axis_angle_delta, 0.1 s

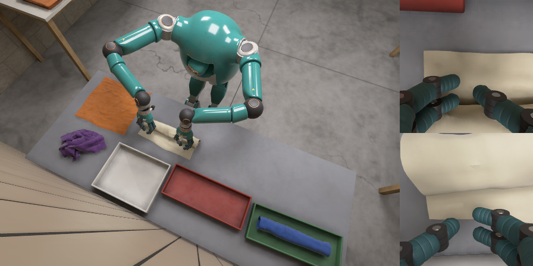R 580 -135 53, 26 0 -97, 0 100 0, 13, tips 0 -16 146, 12 15 147, -12 14 146. L 579 92 53, 26 -1 -97, -2 -100 1, 13, tips 0 16 145, 12 -15 147, -12 -14 147. Base. Camera 929 320 1116, -39 -15 -91, -40 91 2

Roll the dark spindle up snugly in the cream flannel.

right position: -0.1 0.0 1.0; thumb: 0.0 0.0 0.0; index: 0.0 0.0 0.0; middle: 0.0 0.0 0.0
left position: -0.1 0.0 0.9; rotation: 0.57 0.59 -0.57 0.1; gripper: 1.4; thumb: 0.0 0.0 0.0; index: 0.0 0.0 0.0; middle: 0.0 0.0 0.0
